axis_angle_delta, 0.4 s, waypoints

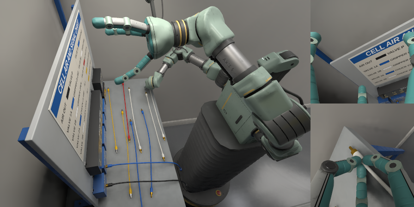R 422 -564 867, 0 -70 -72, -1 72 -70, 5, tips 0 -10 146, 10 4 146, -9 3 146. L 656 39 1535, 98 0 -18, 0 -100 0, 142, tips 0 82 147, 71 -41 147, -71 -41 147. Base. Camera 639 403 1732, -19 -65 -74, -98 20 8

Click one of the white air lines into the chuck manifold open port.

right position: 1.6 0.9 6.3; rotation: 0.01 -0.06 1.00 5.7; gripper: 0.0; thumb: 0.0 0.6 -0.3; index: -0.8 -0.2 -0.4; middle: 0.7 -0.2 -0.4
left position: -0.1 0.0 0.1
base: 0.0 0.0 0.0
